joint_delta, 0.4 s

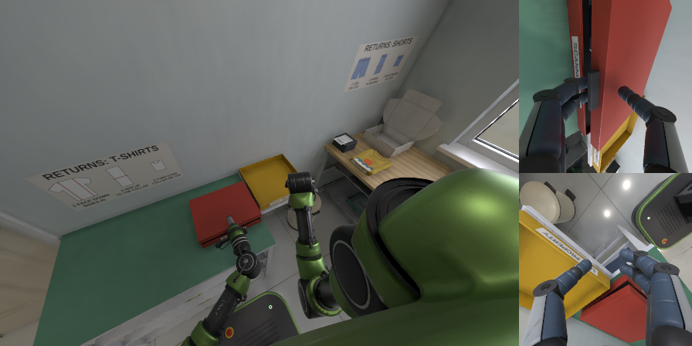R joints 18 -5 132 -14 -90 -163, 423 -358 933, 0 0 -100, -77 64 0, 39, tips 0 -28 145, 12 28 147, -12 27 147. L joints -59 -7 103 -80 -60 -100, 463 -68 866, 70 1 -71, 71 0 70, 36, tips 0 27 146, 12 -26 147, -12 -26 147. Torso joints 612. Base. Camera 103 -35 1615, 60 -29 -75, -43 -90 0

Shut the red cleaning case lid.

R500500500500500500499t500500500i500500500m500500500 L481495430401491616499t500501500i500500500m500500500 B500500500
